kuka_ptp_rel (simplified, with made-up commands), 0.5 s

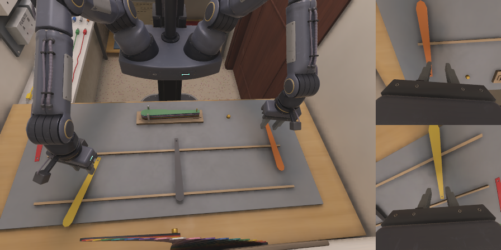R joints 0 51 -12 64 -13 60 16, 614 -290 914, 5 -2 -100, -31 -95 0, 35. L joints 8 34 -10 92 -18 51 -13, 486 344 915, -1 0 -100, -15 -99 0, 35. Torso joints 530. Base. Camera 857 -36 1552, -52 10 -85, 8 99 7

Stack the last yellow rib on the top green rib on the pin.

R: PTP_REL {A1 2.95, A2 5.48, A3 0.69, A4 -4.45, A5 0.12, A6 -2.27, A7 -3.18}
L: PTP_REL {A1 4.24, A2 5.49, A3 -1.40, A4 -4.14, A5 2.40, A6 -3.13, A7 1.86}
